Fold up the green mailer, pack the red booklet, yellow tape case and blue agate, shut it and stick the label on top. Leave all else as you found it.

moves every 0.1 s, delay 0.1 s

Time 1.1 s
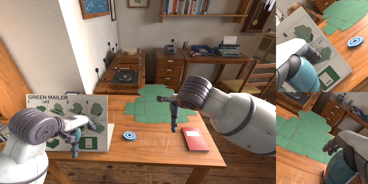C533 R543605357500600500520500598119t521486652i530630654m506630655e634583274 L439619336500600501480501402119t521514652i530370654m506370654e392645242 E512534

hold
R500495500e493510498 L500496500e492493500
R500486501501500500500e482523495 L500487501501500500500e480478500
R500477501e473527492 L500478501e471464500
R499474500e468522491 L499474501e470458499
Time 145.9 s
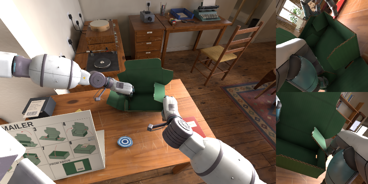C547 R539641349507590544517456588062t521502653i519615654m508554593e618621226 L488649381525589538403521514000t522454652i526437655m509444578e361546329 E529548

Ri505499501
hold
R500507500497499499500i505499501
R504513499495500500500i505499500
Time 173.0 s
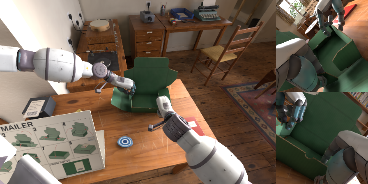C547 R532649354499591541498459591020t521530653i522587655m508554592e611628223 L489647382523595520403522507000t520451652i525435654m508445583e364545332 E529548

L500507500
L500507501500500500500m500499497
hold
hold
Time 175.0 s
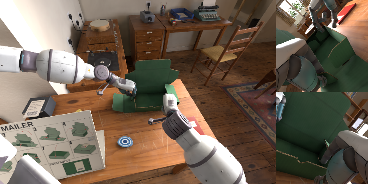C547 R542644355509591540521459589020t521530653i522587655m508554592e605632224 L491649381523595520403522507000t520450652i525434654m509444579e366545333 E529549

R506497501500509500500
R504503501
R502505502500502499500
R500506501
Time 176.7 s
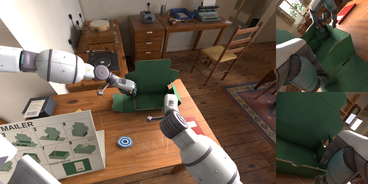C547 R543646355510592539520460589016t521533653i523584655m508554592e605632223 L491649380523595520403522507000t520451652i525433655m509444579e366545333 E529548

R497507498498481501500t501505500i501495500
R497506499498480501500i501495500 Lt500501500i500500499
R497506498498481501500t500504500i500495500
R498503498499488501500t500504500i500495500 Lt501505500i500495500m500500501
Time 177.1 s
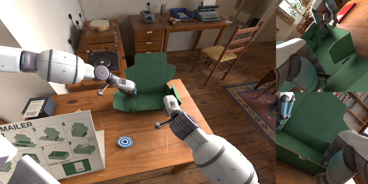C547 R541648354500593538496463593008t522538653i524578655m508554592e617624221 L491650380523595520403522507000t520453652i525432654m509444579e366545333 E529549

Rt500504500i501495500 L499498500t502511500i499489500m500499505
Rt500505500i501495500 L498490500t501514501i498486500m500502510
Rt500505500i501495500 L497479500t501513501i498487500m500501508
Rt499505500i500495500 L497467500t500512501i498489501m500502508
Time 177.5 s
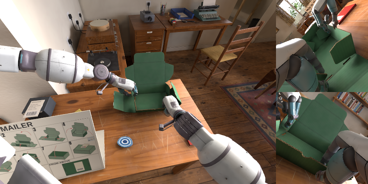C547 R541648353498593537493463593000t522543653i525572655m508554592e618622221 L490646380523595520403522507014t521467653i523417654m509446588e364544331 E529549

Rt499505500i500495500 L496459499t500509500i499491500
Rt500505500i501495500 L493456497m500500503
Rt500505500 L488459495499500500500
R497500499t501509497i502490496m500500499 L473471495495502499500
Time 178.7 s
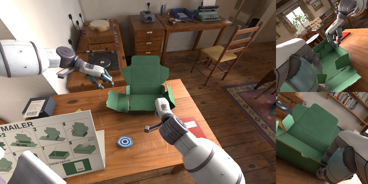C547 R527648349501593537504463593000t521549653i525566655m509554583e605632223 L451628377537593497408537510028t521475653i522408654m509446593e344539307 E529548

R480499494500505499500 L475522503499500495500
R485501495500504500500 L483517502499500496500
R489502496m500501498 L488513501499500497500
R495502498500501500500 L494506501
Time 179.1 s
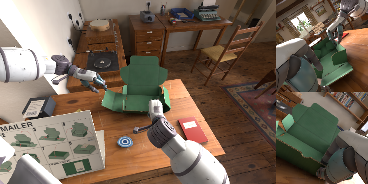C547 R521648347504593538509462592000t521549653i525566655m509554580e598637224 L444635378544590496411544509028t521475653i522408654m509446593e345540307 E529548

hold
L500500500
hold
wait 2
R500502500 L502515494500498499500
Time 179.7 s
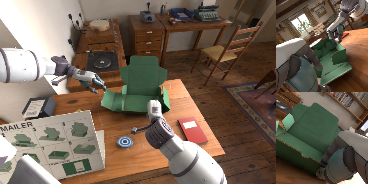C547 R520648347504593538510462592000t521549653i525566655m509555579e597637224 L443635378544590495411544509028t521475653i522408654m509446593e345540308 E529548

R500504500 L505529488500496498500
R500506500 L508538489500497498500
R500507500 L513534495500499498500
L521526499e514505522
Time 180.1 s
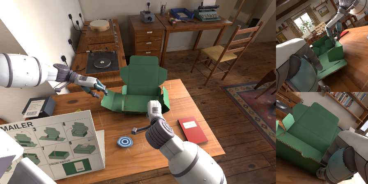C547 R520649347504592538510462592000t521549653i525566655m509555579e597637224 L446646375546589497411546506028t521475653i522408654m509446593e348542312 E529548

L527517499e514503520
L532505500
L532500498
L526491499
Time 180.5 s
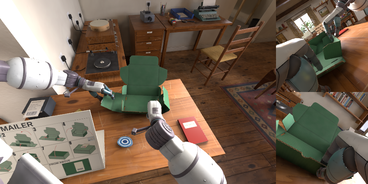C547 R520649346503592538510462592000t521549653i525566655m509555579e597637223 L456651374546588497412547506028t521475653i522408654m509446593e353543319 E529549

L519484500
L514479501
L514478500
L515479500500500499500
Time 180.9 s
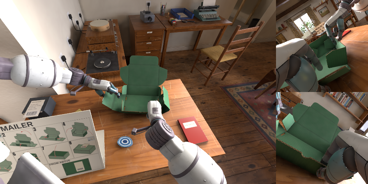C547 R520649347503592538510462592000t521549653i525566655m509555579e597637223 L464645374546589497412546506028t521475653i522408654m509446593e352542319 E529548

L517481500
L519484499
L521486499
L522488499
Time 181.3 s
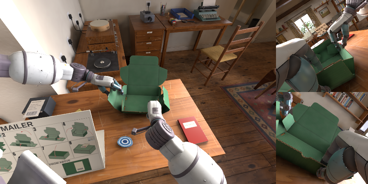C547 R520649347503592538510462592000t521549653i525566655m509555579e597637223 L471637373547588497412547506029t521477653i522408654m509446593e352541319 E529549

L522490500
L520493500t501497500
L517496500
L513498500t501495500m500500501
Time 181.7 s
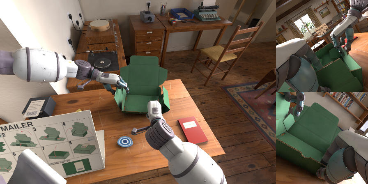C547 R520649347504592538510462592000t521549653i525566655m509555579e597637223 L479634372546588497412547506032t521479653i522408654m509446593e355541322 E529548

L506499500t501494500
L489500501t501493500
L470500503t501492500
L456499504m499500500
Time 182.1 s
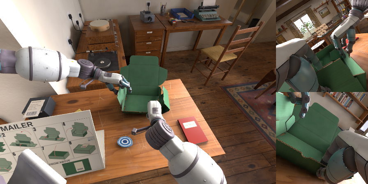C547 R520649346503592538510462592000t521549653i525566655m509555579e597637223 L478633372546588497412547507029t521477654i522408654m509446594e353541320 E529549

L451496504
L453489503m500500499
L459480506t500502500
L475472513500500503500t499504500
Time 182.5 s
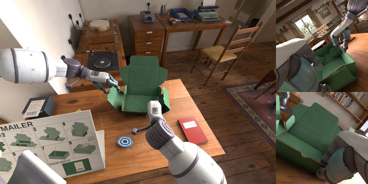C547 R520649347503592538510462592000t521549653i525566655m509555579e597637223 L460630374547588497412547506024t522472654i522408654m508446593e345540308 E529548

L493470523500500506500
L514472531500500509500
R500506502 L527479534500500510500
L535493530501500511500e524494537
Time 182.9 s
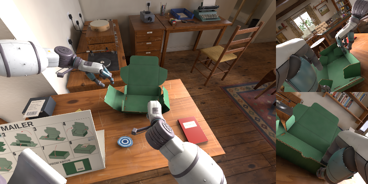C547 R520649347504592538510462592000t521549653i525566655m509555579e597637223 L458619383540592498408540506028t521475654i522408654m508446593e348539312 E529548

L537508523502500511500
L535517516503500510500
L532524510502500509500
L527523507502499507500
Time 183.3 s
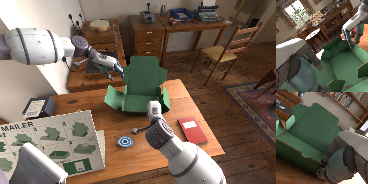C547 R520649347504592538510462592000t521549653i525566655m509555579e597637223 L472622391526597500404526507028t521475654i522408654m508446593e358538326 E529548

L523520506502499506500
L517515505502500504500
L513510504502500503500
L506506503
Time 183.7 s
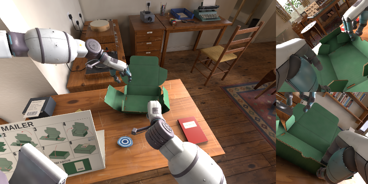C547 R520649347504592538510462592000t521549653i525566655m509555579e597637223 L480629393519598502402519508028t521475654i522408654m508446593e365538333 E529548

hold
L500501501500500500500
hold
hold
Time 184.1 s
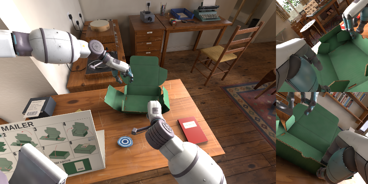C547 R520649347504592538510462592000t521549653i525566655m509555579e597637223 L481630394518598502402517507028t521475654i522408654m508446593e366537334 E529548

hold
hold
L499501502
hold
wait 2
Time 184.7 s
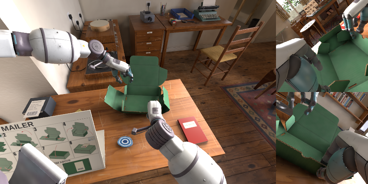C547 R520649347503592538510462592000t521549653i525566655m509555579e597637223 L481630394518598503402518507028t521475654i522408654m508446593e366538334 E529548

L501512501t500495500i500502501e504499504
L501522501t500494500i500503501
L501527501t500494500i500504500
L500524501t500495500i500507500
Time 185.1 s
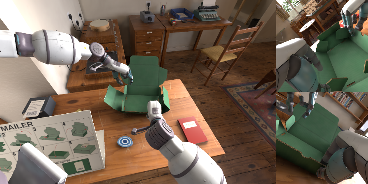C547 R520649347503592538510462592000t521549653i525566655m509555579e597637223 L481636394518598502402517507021t521470654i522411655m508446593e368538336 E529548

L500520500t500495500i501506500
L499516500t500495500i501506500
L500508501t500496500i501506500
Lt500495500i500506500
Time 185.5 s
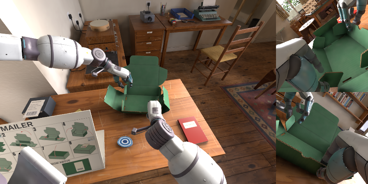C547 R520649347504592538510462592000t521549653i525566655m509555579e597637223 L481642394518598502402518507011t522464654i523419655m508446593e369540337 E529548

Lt500495500i501506500
Lt500495500i501506500
Lt500495500i501506500
Lt499495500i500506500
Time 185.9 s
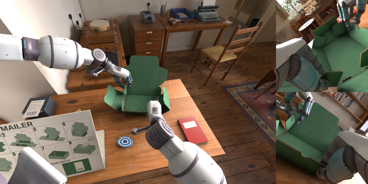C547 R520649347503592538510462592000t521549653i525566655m509555579e597637223 L481642394518598502402518507002t522458654i524426655m508446593e369540337 E529548

Lt499494500i500506500
Lt500494500i501506500
Lt500494500i501506500
L500502500t501494498i501506498
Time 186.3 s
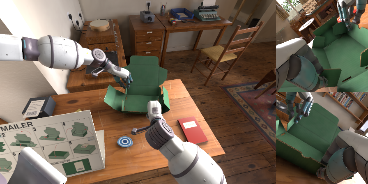C547 R520649347503592538510462592000t521549653i525566655m509555579e597637223 L481642394518598502402518507000t521453654i525432656m508446593e369540337 E529548

L499503495502500500500t502485494i503516493m500500497
L499504490505500500500t503474489i504524489m500501496
L499504485507500500500t504471487i505525487m500500496
L500505482508500499500t503473488m500500496
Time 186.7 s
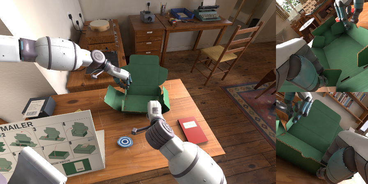C547 R520649347503592538510462592000t521549653i525566655m509555579e597637223 L481643391518598509402517508000t521451653i526434655m508446589e366540334 E529549

L499507480509501499500t503474489m500500496
L499509480509501499500t504475490m500500496
L499510482508501500500i505527487m500500496
L500511485506500500500
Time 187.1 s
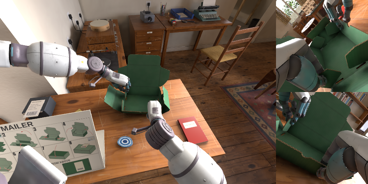C547 R520649347503592538510462592000t521549653i525566655m509555579e597637224 L480644385519596521402517510000t520450652i525433655m509446584e361540329 E529548

L501510489504500500500t505476490m500500496
L501508492503501500500
L501506496501501500500
Lm500498498
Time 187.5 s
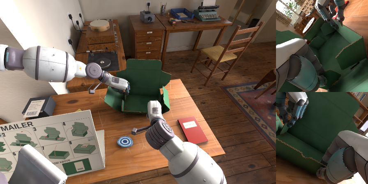C547 R520649347504592538510462592000t521549653i525566655m509555579e597637223 L480646382519594527402517511000t520450652i526433655m509446580e360540328 E529549

hold
hold
Rt503513496i503486495 L501505498
Rt499500500i500499500 L501506497
Rt500499500i500501500 L501507495
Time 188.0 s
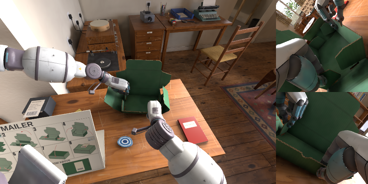C547 R520649347504592538510462592000t521549653i525566655m509555579e597637223 L480646381519594527402517511000t520450652i526433655m509444578e360540328 E529549

L501507495
R500500501t501500499i500500499 Lt506476490
R500495500t501500500i500501500
R500494501t500496500i499505500m500500501
